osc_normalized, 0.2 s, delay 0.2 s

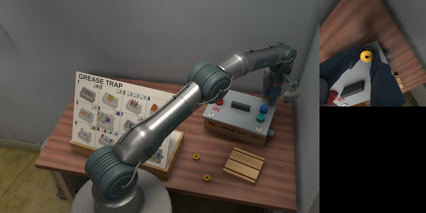R 347 -688 144, 0 -1 -100, -99 -14 0, 27. Base. Camera -573 -78 1197, 69 -10 -72, -20 -98 -6

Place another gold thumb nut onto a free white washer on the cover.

[0.002, 0.009, -0.003, 0.001, 0.002, -0.167, 0.53, 0.000, 0.000, 0.000]
